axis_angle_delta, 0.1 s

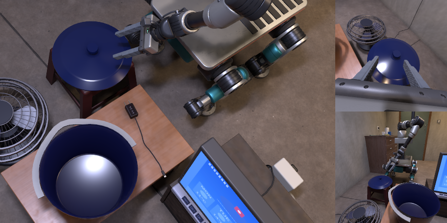R 480 -82 441, 52 -49 -70, -65 -76 5, 80. Camera 1047 581 1892, -35 -23 -91, -78 61 15

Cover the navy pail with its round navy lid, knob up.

position: 0.9 -3.9 -4.6; rotation: -0.32 -0.74 -0.60 8.4
